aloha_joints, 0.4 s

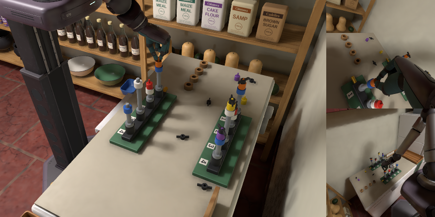R joints 40 50 42 130 7 -19 -58, 438 73 220, 2 1 -100, 84 54 3, 0, tips 15 37 124, 16 52 125, 6 45 64, -10 43 56, -22 42 51. Torso joints 932. Base. Camera 870 -681 739, -36 66 -66, 88 48 0
[0.695, 0.877, 0.736, 2.275, 0.125, -0.340, -1.007, 0.00, 0.015, 0.037, 0.124, 0.016, 0.052, 0.125, 0.006, 0.045, 0.064, -0.010, 0.043, 0.056, -0.022, 0.042, 0.051, 0.932, 0.000, 0.000, 0.000]

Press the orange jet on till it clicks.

[0.698, 0.872, 0.737, 2.274, 0.124, -0.335, -1.006, 0.04, 0.015, 0.031, 0.124, 0.016, 0.058, 0.125, 0.006, 0.045, 0.065, -0.010, 0.043, 0.057, -0.022, 0.041, 0.052, 0.932, 0.000, 0.000, 0.000]
